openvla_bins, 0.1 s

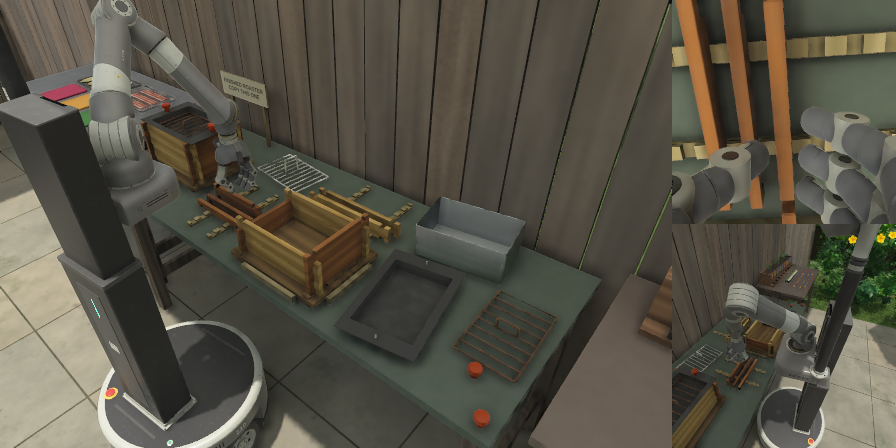R -349 -138 1729, 5 80 59, 75 -42 51, 22, tips 0 -24 176, 30 21 178, 0 21 178, -30 22 178. Base. Camera 1016, -4 -80 -59

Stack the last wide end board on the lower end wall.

126 129 132 128 123 124 36 128 128 128 128 128 128 128 128 128 128 128 128 128 128 128
